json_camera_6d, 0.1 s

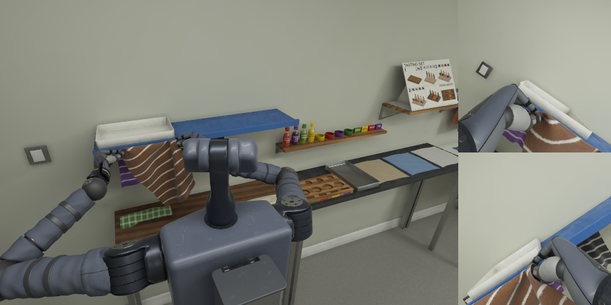R -221 -47 1146, -95 1 32, 22 -69 69, 0, tips 14 41 126, 16 53 126, 6 45 63, -10 43 56, -22 42 51. L -417 0 1074, 45 -27 85, 83 48 -29, 0, tips 14 -41 125, 17 -51 126, 6 -45 63, -11 -43 56, -22 -42 51. Base. Camera 1816, -1 -89 -45
{"right": {"position": [-0.221, -0.047, 1.146], "rotation": [-0.225, -0.723, -0.653, 0.224, -0.691, 0.687], "gripper": 0.000, "thumb": [0.014, 0.041, 0.126], "index": [0.016, 0.053, 0.126], "middle": [0.006, 0.045, 0.063], "ring": [-0.010, 0.043, 0.056], "little": [-0.022, 0.042, 0.051]}, "left": {"position": [-0.417, 0.000, 1.074], "rotation": [0.326, -0.836, -0.440, 0.831, 0.476, -0.289], "gripper": 0.000, "thumb": [0.014, -0.041, 0.125], "index": [0.017, -0.051, 0.126], "middle": [0.006, -0.045, 0.063], "ring": [-0.011, -0.043, 0.056], "little": [-0.022, -0.042, 0.051]}, "base": [0.000, 0.000, 0.000]}

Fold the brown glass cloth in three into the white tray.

{"right": {"position": [-0.221, -0.062, 1.138], "rotation": [-0.225, -0.723, -0.653, 0.224, -0.691, 0.687], "gripper": 0.000, "thumb": [0.016, 0.052, 0.122], "index": [0.018, 0.042, 0.122], "middle": [0.007, 0.045, 0.063], "ring": [-0.010, 0.043, 0.056], "little": [-0.021, 0.041, 0.051]}, "left": {"position": [-0.417, -0.014, 1.065], "rotation": [0.326, -0.836, -0.441, 0.830, 0.476, -0.289], "gripper": 0.000, "thumb": [0.016, -0.051, 0.122], "index": [0.018, -0.041, 0.122], "middle": [0.006, -0.045, 0.063], "ring": [-0.011, -0.043, 0.056], "little": [-0.021, -0.042, 0.051]}, "base": [0.000, 0.000, -0.001]}
